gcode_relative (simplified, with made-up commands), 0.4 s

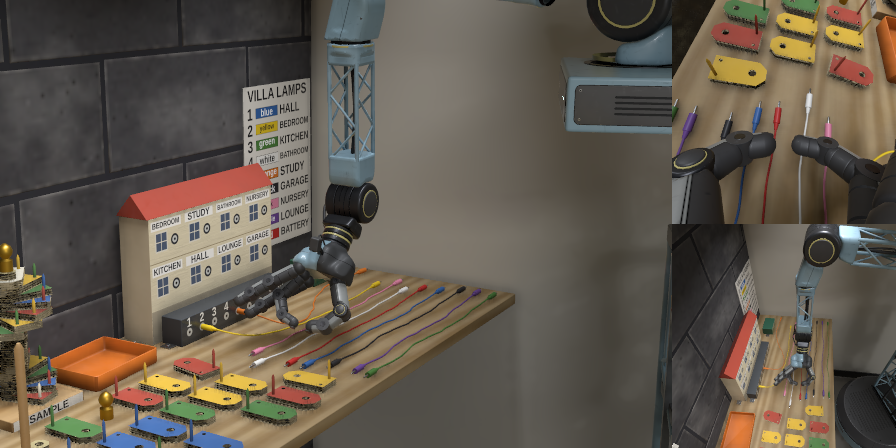R 629 -58 56, 25 60 -76, 96 -26 11, 16, tips 0 -21 158, 30 125 156, 0 18 160, -30 125 156. Base. Camera 234 1792 709, 17 -96 -23, -98 -17 0

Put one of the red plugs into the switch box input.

G91 G1 X2.0 Y16.8 Z-30.0 A0.1 B0.1 C-4.0 S16.0
